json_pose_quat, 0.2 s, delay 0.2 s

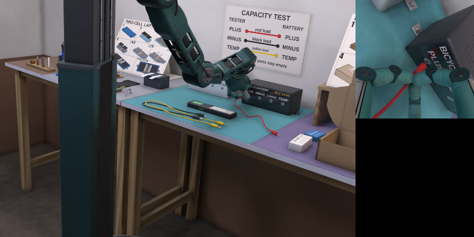R 376 528 43, 35 59 -73, 93 -13 34, 1, tips 0 -11 137, 5 3 134, -9 5 137. Base. Camera 354 -1216 512, -14 94 -32, 98 17 7
{"arm": {"position": [0.376, 0.528, 0.043], "rotation": [0.092, -0.663, -0.651, -0.358], "gripper": 0.001, "thumb": [0.000, -0.011, 0.137], "index": [0.005, 0.003, 0.134], "middle": [-0.009, 0.005, 0.137]}, "base": [0.000, 0.000, 0.000]}

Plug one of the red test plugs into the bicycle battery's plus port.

{"arm": {"position": [0.378, 0.532, 0.044], "gripper": 0.000, "thumb": [0.000, -0.004, 0.132], "index": [0.000, 0.000, 0.130], "middle": [0.001, -0.001, 0.130]}}
